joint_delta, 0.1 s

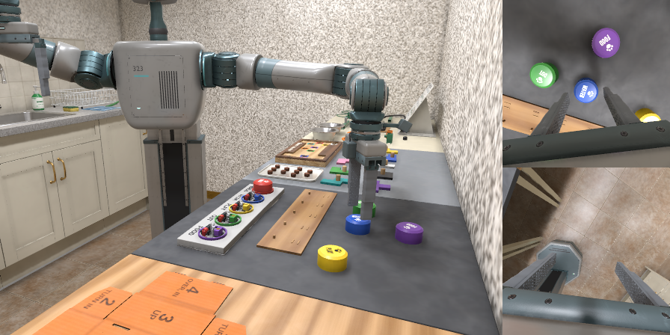R joints 128 56 -99 124 -61 97 -112, 441 -279 316, 0 0 -100, 0 -100 0, 128. L joints 80 67 -82 81 -94 88 -71, 601 574 58, 0 0 -100, 100 9 0, 73. Torso joints 696. Base. Camera 1416 322 387, -96 0 -27, 0 100 0

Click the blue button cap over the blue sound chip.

L494499499499499493500500 B500500500
